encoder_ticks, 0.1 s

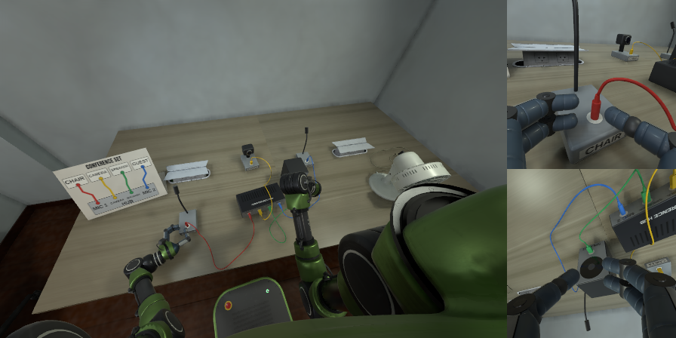R joints 4 -8 133 -51 -108 -85, 431 -353 1000, 40 -21 -89, 40 91 -4, 26, tips 0 -22 145, 12 21 147, -12 21 147. L joints 35 -1 66 77 -102 -21, 502 233 816, 84 -51 -16, -52 -85 1, 26, tips 0 22 130, 12 -21 131, -12 -21 130. Torso joints 662. Base. Camera 105 -21 1662, 60 -18 -78, -28 -96 0
2093,1962,3566,1462,825,1078,26,0,-22,145,12,21,147,-12,21,147,2445,2039,2802,2920,887,1810,26,0,22,130,12,-21,131,-12,-21,130,662,0,0,2048

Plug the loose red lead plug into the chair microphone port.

2093,1962,3566,1462,825,1078,26,0,-22,145,12,21,147,-12,21,147,2508,2026,2847,2905,822,1809,52,0,37,136,12,-35,137,-12,-36,137,662,0,0,2048
